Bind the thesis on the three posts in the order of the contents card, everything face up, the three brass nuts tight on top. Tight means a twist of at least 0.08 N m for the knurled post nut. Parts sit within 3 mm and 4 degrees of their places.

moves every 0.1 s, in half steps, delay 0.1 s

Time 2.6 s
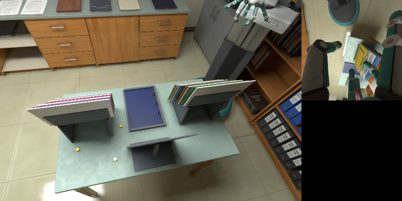C555 R637615471500600500452500412070t500449647i613463629m523532647r477532647l387463629e698506538

Rt500511500m493490500r507491500
R499498504t500511499m493490499r507491499
Rt500511499m493491499r507490499
Rt500511500m493491500r507490500
R499498503t500511500m497496500r503496500
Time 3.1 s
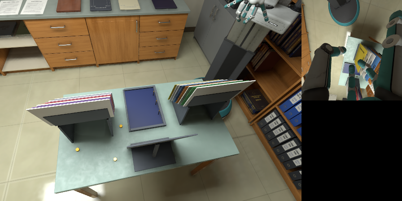C555 R637615471500600500452500412036t500467646i613463629m513518647r487518647l387463629e698506538

Rt500511500m497496500r503496500
Rt500511500
Rt500502500m499498499r501498499
Rt500506497i499501501m495493497r505493497l501501501
Rt500502500i500500499m500499500r500499500l500500499
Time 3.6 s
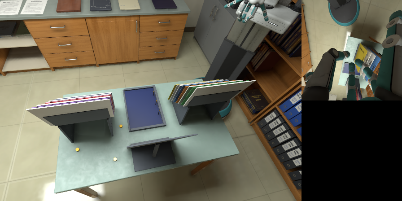C555 R637614471500600500452500412020t500479646i612463629m509513646r491513646l388463629e698506538

Rt500503501i500500499l500500499 B500498501
Rt500502501 B501491506
Rt500505498i500500501m497497498r503497498l500500501 B502481513
Rt500501500m500501500r500501500 B503471519
Ri500500501l500500501 B504462525
